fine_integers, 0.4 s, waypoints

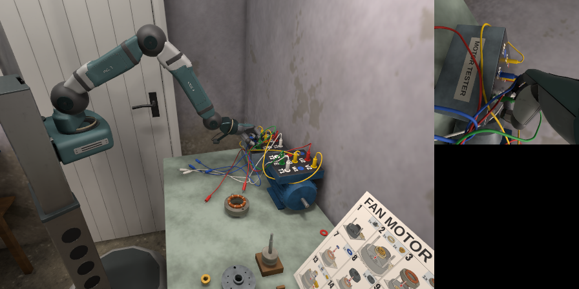R 630 -377 127, 24 -76 -61, 97 21 12, 0, tips 13 36 106, 19 56 107, 7 45 63. Base. Camera -112 -967 657, 56 67 -49, 75 -66 -3
63016,-37727,12720,14898,17428,-5998,0,1253,3596,10563,1867,5564,10739,663,4463,6295,0,0,0

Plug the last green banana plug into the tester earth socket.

63217,-37825,12606,14895,17428,-6002,86,2099,5697,9188,2359,3490,9275,663,4467,6288,9,0,4
